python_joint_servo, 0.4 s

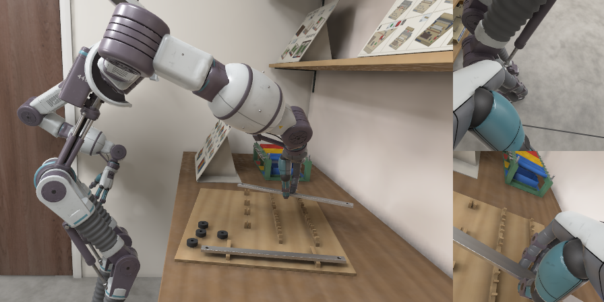R joints 70 104 -67 107 131 -40 -62, 500 -595 930, 2 2 -100, 74 67 3, 14, tips 22 40 153, 34 74 155, 9 75 154. L joints -34 35 8 128 49 -87 -62, -4 355 619, -53 33 -78, -1 92 40, 119, tips 21 14 152, 30 -130 154, 6 -130 154. Torso joints 455. Base. Camera -115 -1417 1280, 42 88 -23, 91 -42 6
right.servo_j([1.223, 1.816, -1.178, 1.859, 2.278, -0.701, -1.076])
right.gripper.move(0.014)
right.move_thumb(0.022, 0.040, 0.153)
right.move_index(0.034, 0.074, 0.155)
right.move_middle(0.009, 0.075, 0.154)
left.servo_j([-0.600, 0.615, 0.137, 2.234, 0.863, -1.516, -1.074])
left.gripper.move(0.119)
left.move_thumb(0.021, 0.014, 0.152)
left.move_index(0.030, -0.130, 0.154)
left.move_middle(0.006, -0.130, 0.154)
torso.move(0.455)
base.move(0.000, 0.000, 0.000)

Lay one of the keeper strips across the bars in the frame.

right.servo_j([1.126, 1.691, -0.955, 1.938, 1.854, -0.640, -0.460])
right.gripper.move(0.000)
right.move_thumb(0.025, 0.068, 0.142)
right.move_index(0.031, 0.060, 0.149)
right.move_middle(0.008, 0.062, 0.148)
left.servo_j([-0.600, 0.615, 0.138, 2.233, 0.864, -1.516, -1.075])
